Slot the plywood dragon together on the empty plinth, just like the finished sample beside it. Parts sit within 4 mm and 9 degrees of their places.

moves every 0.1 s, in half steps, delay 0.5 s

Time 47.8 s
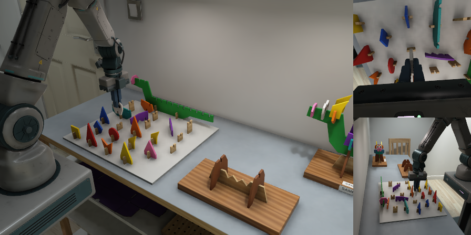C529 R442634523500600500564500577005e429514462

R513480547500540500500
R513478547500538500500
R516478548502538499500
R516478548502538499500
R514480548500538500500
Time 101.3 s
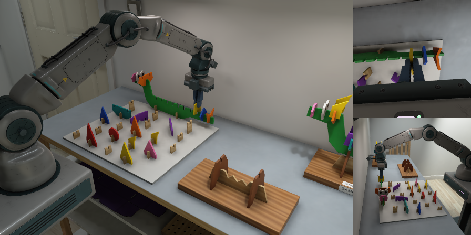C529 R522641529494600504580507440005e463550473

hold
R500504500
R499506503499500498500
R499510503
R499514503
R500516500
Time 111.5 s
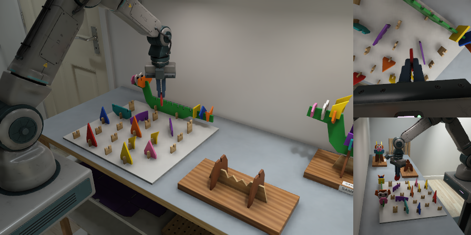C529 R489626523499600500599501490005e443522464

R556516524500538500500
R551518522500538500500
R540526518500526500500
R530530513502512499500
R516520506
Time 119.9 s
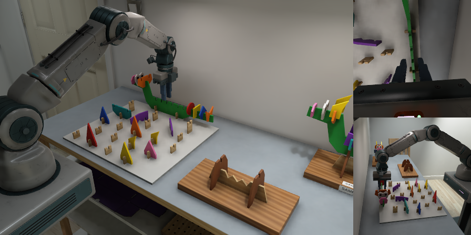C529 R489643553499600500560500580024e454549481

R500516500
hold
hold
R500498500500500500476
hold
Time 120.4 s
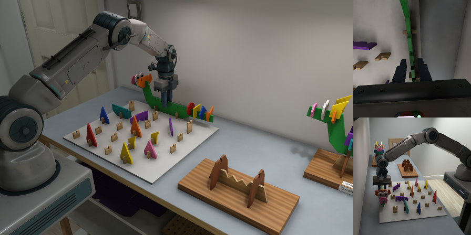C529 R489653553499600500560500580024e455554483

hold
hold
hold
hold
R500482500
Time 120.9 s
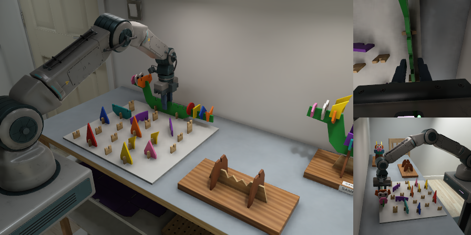C529 R489654553499600500560500580006e455554483

R500466500
R500450500
R500446500
R500444500
R501446497
R507452482
R517458462
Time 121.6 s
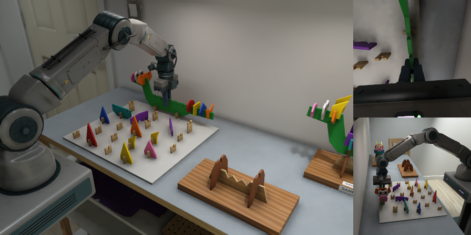C529 R489649553499600500560500580006e454551482

R527466432
R540470409
R544476394
R547480391e508450438
R545482392
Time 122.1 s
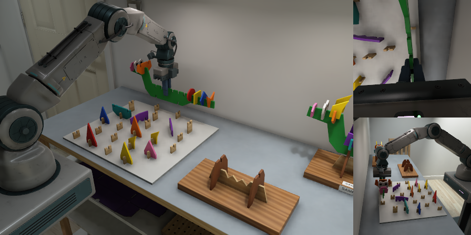C529 R491636550500600500560500580006e454543477

R545482392
R547484391
R547486391
R545486392
R545486392
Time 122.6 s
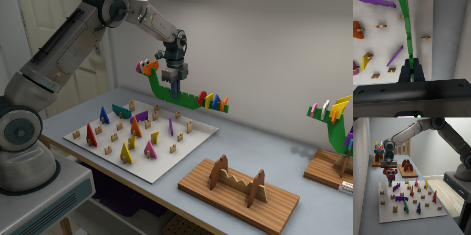C529 R502630525499600500560500580006e456530461

R545486392
R547486391
R545488392
R545488392
R546488393
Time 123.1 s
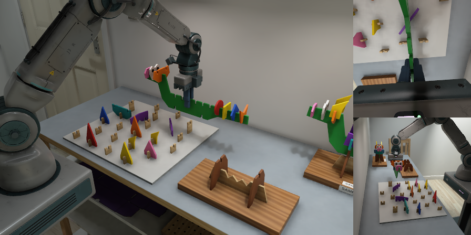C529 R514627497499600500560500580006e459522445

R547490391
R547492391
R547494391
R545494392
R545498392
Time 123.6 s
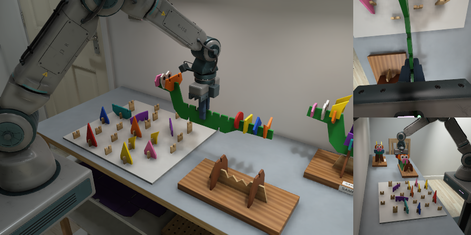C529 R526624469499600500560500580006e461519431

R546504393
R542510400
R531518424
R519522453
R509518481
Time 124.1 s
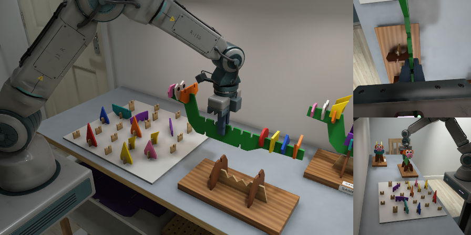C529 R538622442499600501560500580006e465520419

hold
hold
hold
hold
R500504500
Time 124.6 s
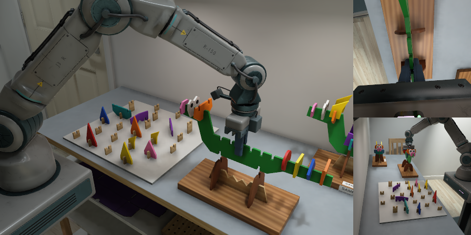C529 R545627425499600500560500580006e470525411

R498510501
R498518501
R500524500
R500528500
R500530500
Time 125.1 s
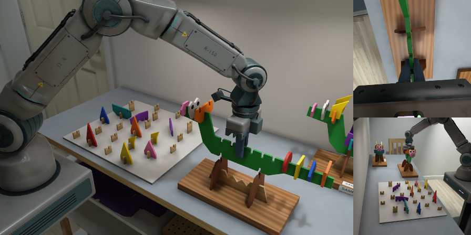C529 R545627425500600500560500580006e470525411

R498528501498498501500
R498524501
R498520501
R498518501
R498514501
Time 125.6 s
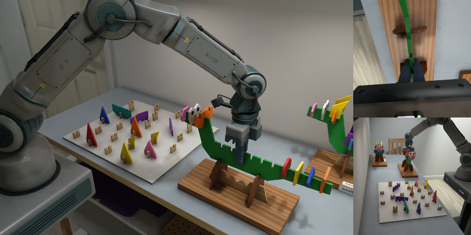C529 R545633425500600500560500580006e472527412

R498512501500500500500
hold
hold
R498506501
R498504501500500500510
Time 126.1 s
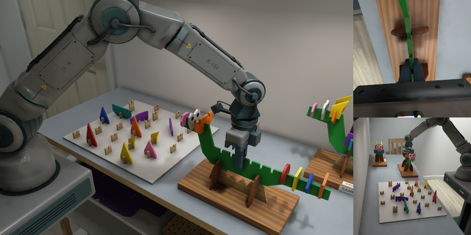C529 R545636425500600500560500580006e473529412

R498502501500500500509
hold
hold
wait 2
R500496500
R500482500
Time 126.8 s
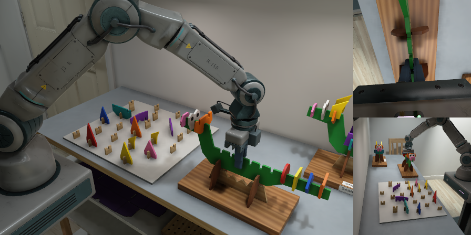C529 R545636425500600500560500580008e473528412

R500464500
R500440500
R498424501500500500509
R494404507
R487394514
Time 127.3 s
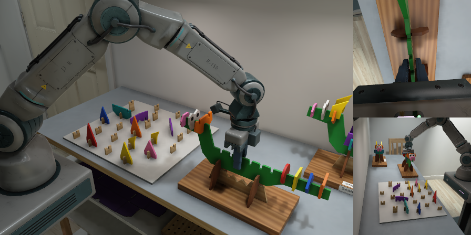C529 R545635425499600500560500580015e472528412

R474394531
R459408548
R444432567
R433454578
R426478586
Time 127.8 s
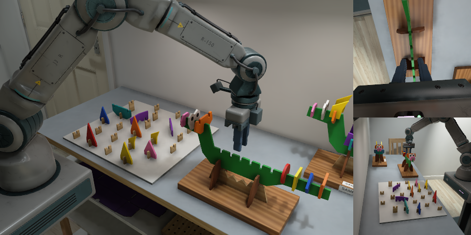C529 R544615426500600500560500580024e464520412

R425494589
R425510589
R427518588
R426524586
R426528586
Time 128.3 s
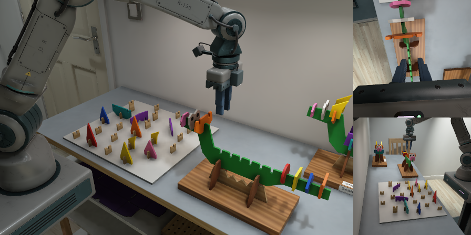C529 R529599443500600500560500580024e450510418

R428532585
R428536585
R429538584
R429540584
R429540584
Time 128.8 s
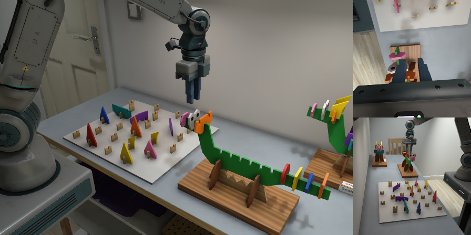C529 R510603465500600500560500580024e442506425

R429542583
R429542583
R431544582
R431542584
R429542583
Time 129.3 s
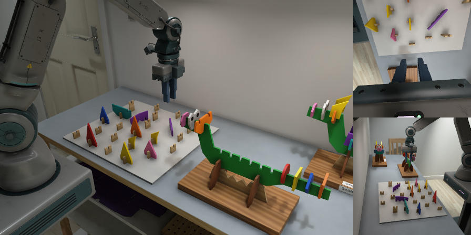C529 R492613487500600499560501580024e440507434

R429542583
R431544582
R431544582
R431544584
R429544583
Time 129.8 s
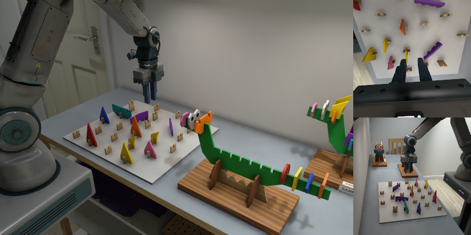C529 R473624508500600499560501580024e441511447

R429544583
R430542580
R434542576
R453538557
R470532537
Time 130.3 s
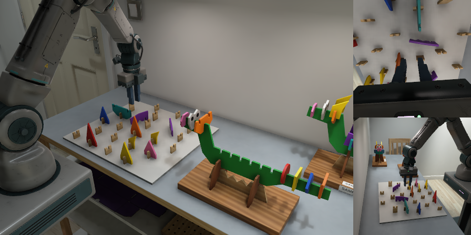C529 R455635528500600499560501580024e439519464

R487518514
R495506504
hold
hold
hold
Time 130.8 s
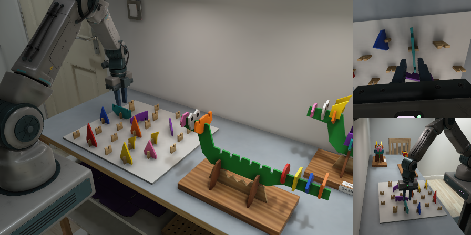C529 R441646545500600499560501580024e434530478

R503508501
R503516501
R503522501
R500522500
R500522500
R500518500
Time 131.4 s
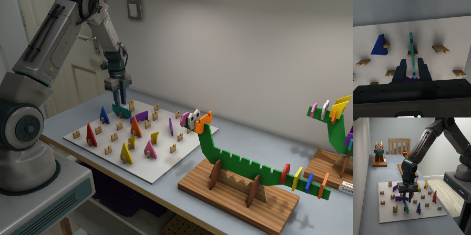C529 R441647545500600499560501580024e434530479

R500510500
hold
R500500500
R500500500500500500476
hold
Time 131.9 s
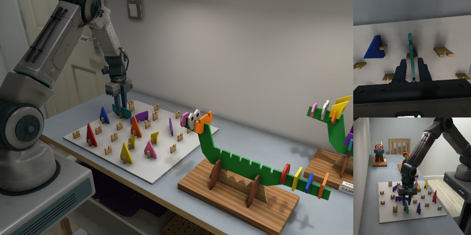C529 R441652546500600499560501580024e435533481

hold
hold
hold
hold
R500484500
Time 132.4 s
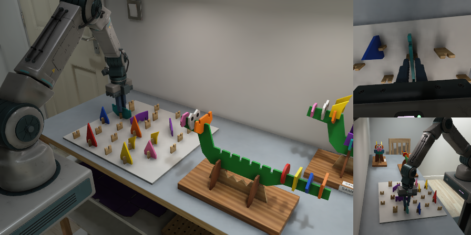C529 R441653546500600499560501580005e435534481

R500466500
R500452500
R500450500
R500448500
R503448497
R510452487
R520456476501504502500
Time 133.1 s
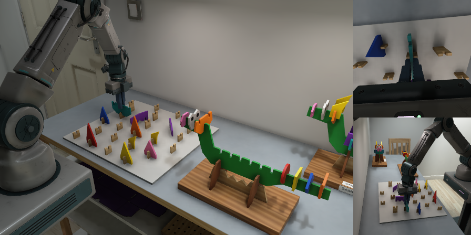C529 R441647546500600499560501580005e435531479

R537456454501516502500
R552456434500530500500
R562456421500536500500
R565456418500536500500
R567456417498536501500
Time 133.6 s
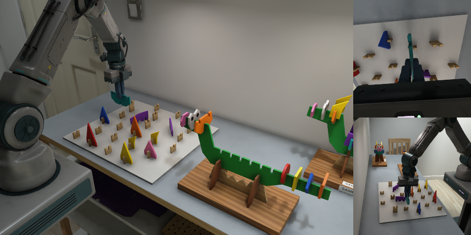C529 R443635543499600500560501580005e434524473

R565456418498534501500
R565456418498534501500
R565454418500534500500
R565454418500532500500
R565454418498532501500
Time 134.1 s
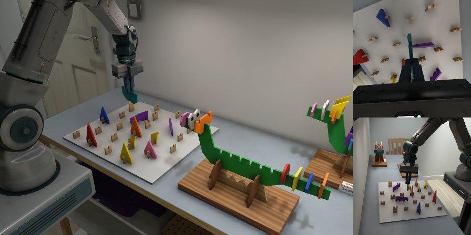C529 R458623525499600500581500559005e434513457

R567456417498532501500
R567456417499532498500
R567456417499530498500
R565456418500530500500
R567458417498532501500
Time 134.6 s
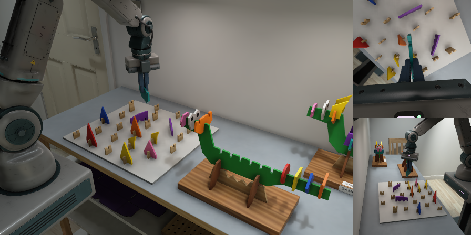C529 R475612504499600500594501533005e432506443

R567460417498532501500
R566462415500532500500
R568466415500532500500
R570470414500534500500
R570476414500534500500
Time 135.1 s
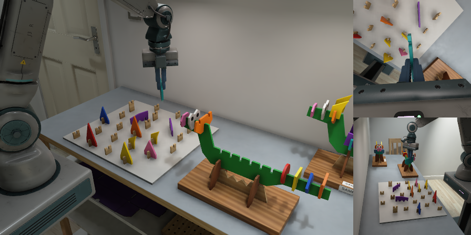C529 R492601483499600500600501506005e431503433

R569482412500536500500
R571490411497536499500
R572506413497538499500
R569524416500538500500
R559550425500534500500
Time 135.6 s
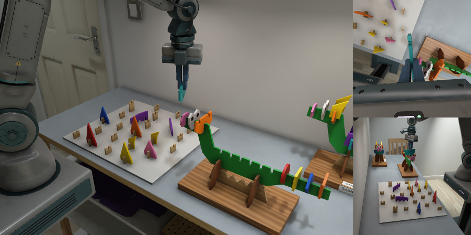C529 R510592461499600501597501476005e434503428

R550572438500528500500
R537590458500518500500
R523596473
R509580485
R502556495
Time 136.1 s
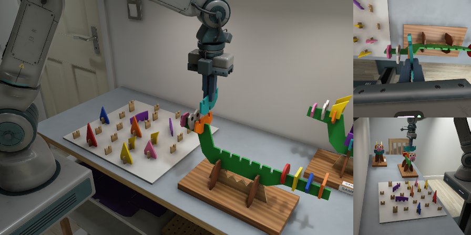C529 R527596439499600501585502447005e446508425

R500528500
hold
hold
hold
R500500500
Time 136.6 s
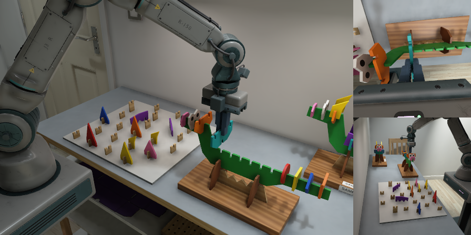C529 R532616433498600501580502440005e456514426

hold
R500502500499500498500
R501506502
R501514502
R500522500
R500526500
R500528500
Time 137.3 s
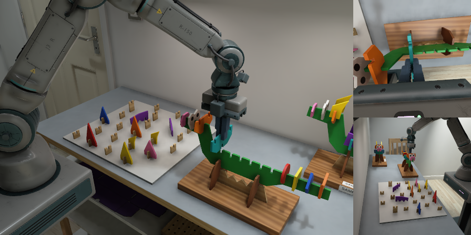C529 R532618433499600500580501440005e457515426

R500528500
R500526500
R500522500
R500516500
hold
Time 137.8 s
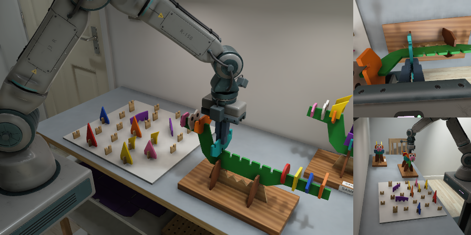C529 R533623433500600500580500440005e459516426

hold
R500504500
R500502500500500500510
hold
hold
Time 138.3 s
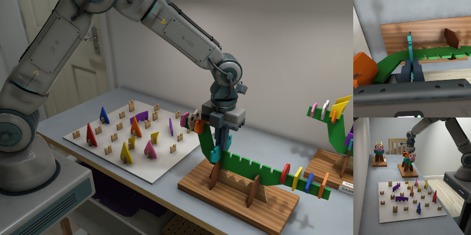C529 R533626433500600500580501440005e460518427

hold
R500496500
R500482500
R500466500
R498444501
R497428503500500500509
R492412517498498501500
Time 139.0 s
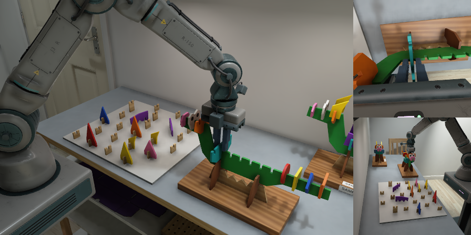C529 R532627433500600500580501440015e460518427

R485408532498494501500
R477424558497486499500
R467452575496480500500
R460488591496474500500
R459514598496474502500
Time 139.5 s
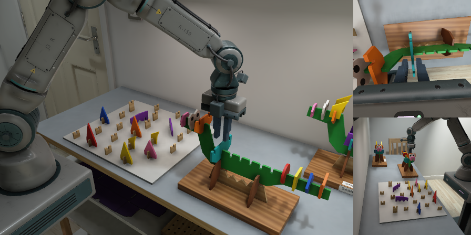C529 R532614434500600500580501440024e454513426

R458532600496474502500
R459542598496476500500
R458550596496476500500
R459554593496478502500
R461556593496478502500
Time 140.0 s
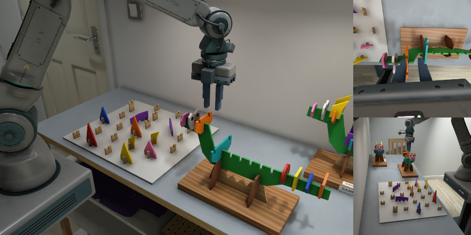C529 R525601451500600497589498454024e446509431

R462558590496478502500
R461560588496478502500
R461560588496478502500
R461560588496480502500
R462560590496478502500
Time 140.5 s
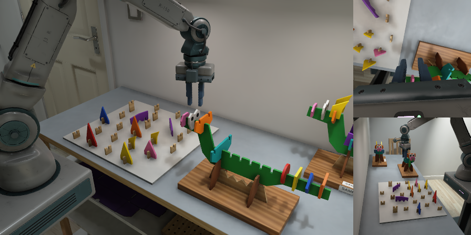C529 R514613475500600493596498473024e447513442

R464562589496478502500
R463562587496478502500
R464564583496476502500
R465562576496478502500
R475556554498486501500
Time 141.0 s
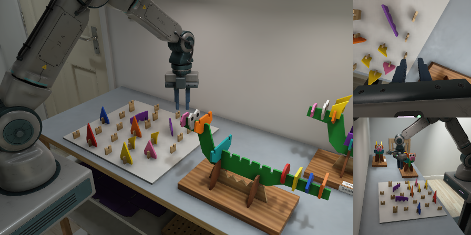C529 R504628498500599490600499492024e450522457

R487544531
R496524510
R499510503
R500500500
hold
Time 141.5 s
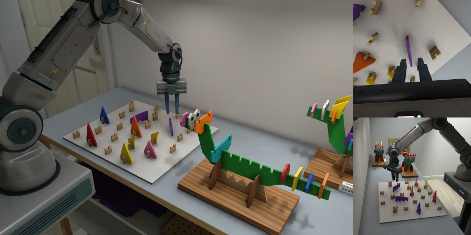C529 R495644519501599486599500512024e451535471

hold
hold
R499510498
R499520498
R501524497
R501520497
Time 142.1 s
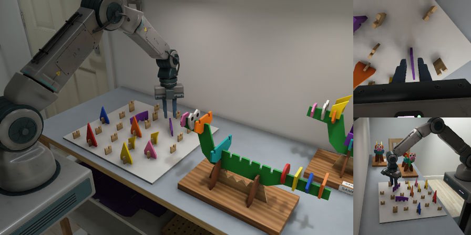C529 R494649521502599486599500512024e452537473

hold
R499504498
hold
R500500500501500502476
hold
hold
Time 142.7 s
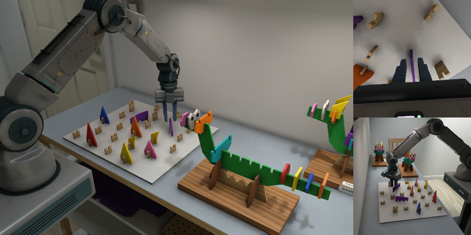C529 R494653521501599486599500512024e453539474

hold
hold
hold
R500484500
R502468499
